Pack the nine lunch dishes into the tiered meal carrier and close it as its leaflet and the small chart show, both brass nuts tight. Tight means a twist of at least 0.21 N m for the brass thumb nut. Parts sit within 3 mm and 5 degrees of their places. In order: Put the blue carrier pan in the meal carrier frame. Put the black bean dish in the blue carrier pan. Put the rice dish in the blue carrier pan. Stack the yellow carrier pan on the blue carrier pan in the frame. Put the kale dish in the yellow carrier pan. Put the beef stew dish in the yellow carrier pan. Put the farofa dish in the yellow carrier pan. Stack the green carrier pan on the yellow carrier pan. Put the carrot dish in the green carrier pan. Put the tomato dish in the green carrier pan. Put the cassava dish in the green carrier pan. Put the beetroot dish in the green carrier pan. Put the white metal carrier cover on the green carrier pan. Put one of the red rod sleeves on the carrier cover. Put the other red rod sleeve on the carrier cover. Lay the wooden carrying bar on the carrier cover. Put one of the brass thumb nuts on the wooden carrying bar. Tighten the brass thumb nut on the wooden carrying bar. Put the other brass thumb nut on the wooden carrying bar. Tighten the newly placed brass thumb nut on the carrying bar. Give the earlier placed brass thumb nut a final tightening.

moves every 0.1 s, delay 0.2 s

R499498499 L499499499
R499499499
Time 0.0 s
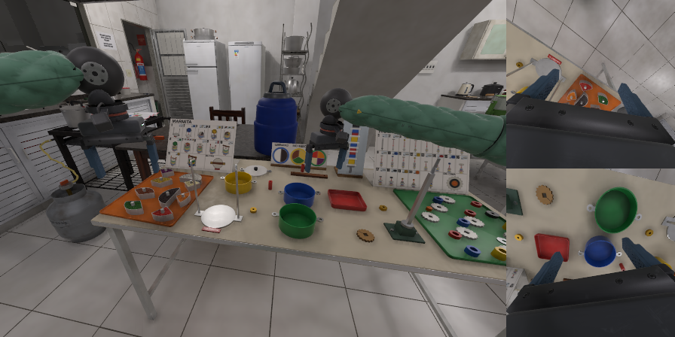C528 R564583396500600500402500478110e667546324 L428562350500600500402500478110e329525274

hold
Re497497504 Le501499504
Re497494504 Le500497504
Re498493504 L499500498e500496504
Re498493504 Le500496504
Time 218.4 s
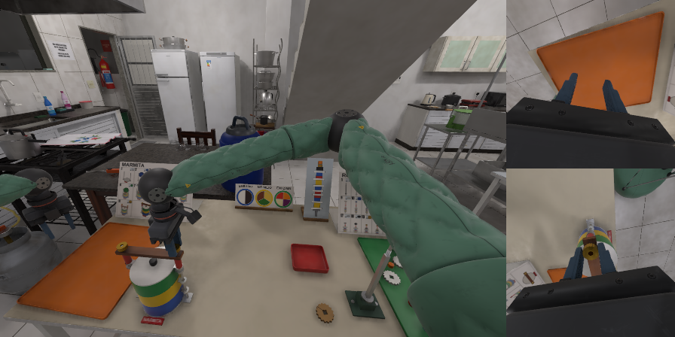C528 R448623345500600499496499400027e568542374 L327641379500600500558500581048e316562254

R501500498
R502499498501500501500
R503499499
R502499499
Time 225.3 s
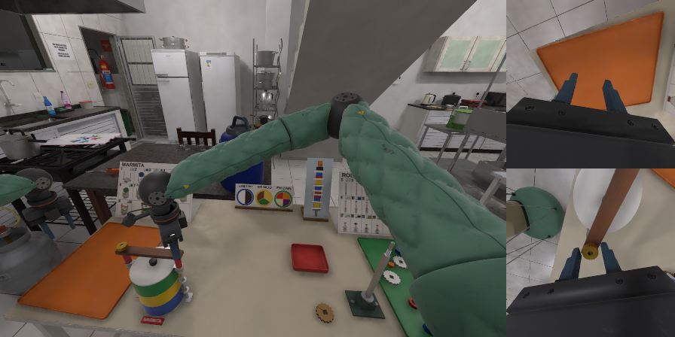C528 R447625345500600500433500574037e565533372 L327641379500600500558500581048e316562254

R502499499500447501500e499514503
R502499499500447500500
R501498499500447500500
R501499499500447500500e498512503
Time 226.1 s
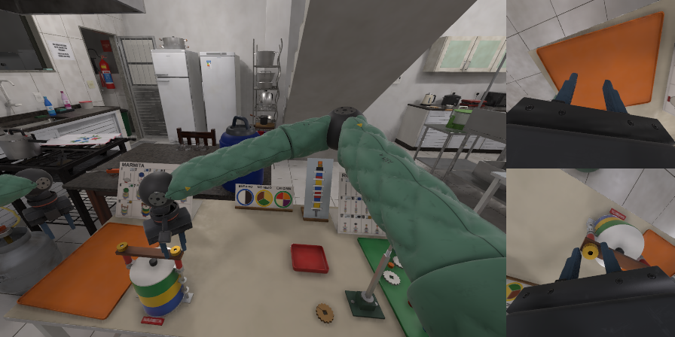C528 R447625345500600499430500428037e567540374 L327641379500600500558500581048e316562254

R502498499501455500500e497509502
R501499499501463500463
R501499499500481500500
R501499499500495500500
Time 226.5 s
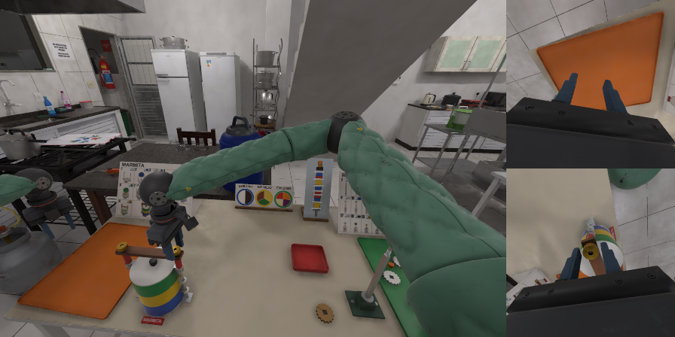C528 R447625345500600500492500400037e567543374 L327641379500600500558500581048e316562254

R501498499500499500500
R501498499500503500500
R501498499500518500500e495499500
R501499499500533500500
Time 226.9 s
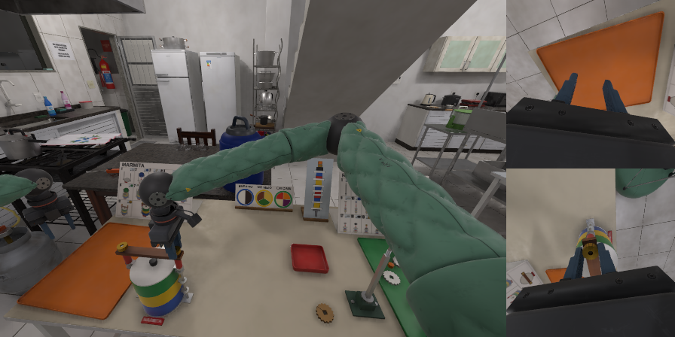C528 R447626345500600500497500400027e568544374 L327642379500600499558500581048e316562254

R501499499500544500500
R501499499500550500500e494496499
R501499499500553500500
R501499499500554500500
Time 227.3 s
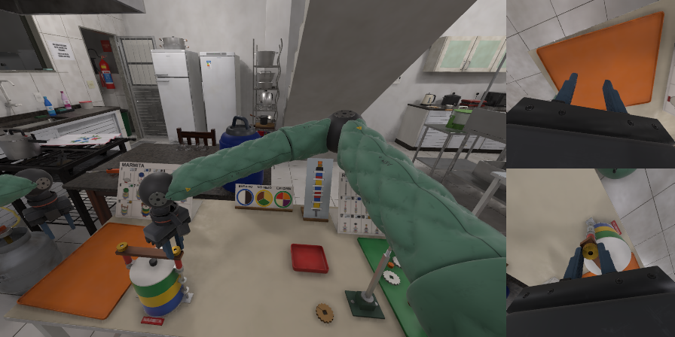C528 R447626345500600500446500416027e567542374 L327641379500600500558500581048e316562254

R501499499500555500500e496497500
R501499499500555500500
R501499499500553500500
R501499499500555500500e494495499
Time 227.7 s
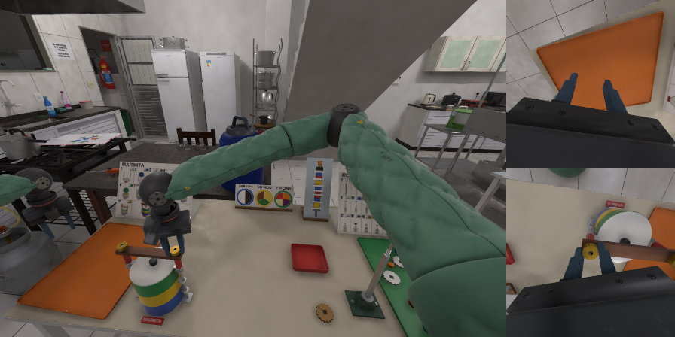C528 R447625345500600500401500483027e566538373 L327641379500600500558500581048e316562254

R501499499500555500500
R501499499500554500500
R501499499500553500500e492494498
R501499499500554500500
